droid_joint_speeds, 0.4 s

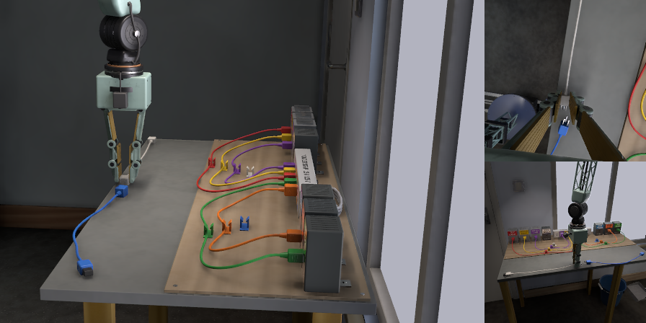R joints -48 51 120 1 10 135, 463 488 833, -1 0 -100, 100 4 -1, 21. Torso joints 222. Base. Camera 820 -1160 1330, -4 96 -27, 100 5 3

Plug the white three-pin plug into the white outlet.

[0.08, -0.17, -0.10, -0.01, 0.25, -0.44, 1.00, 0.000, 0.000, 0.000, 0.000]
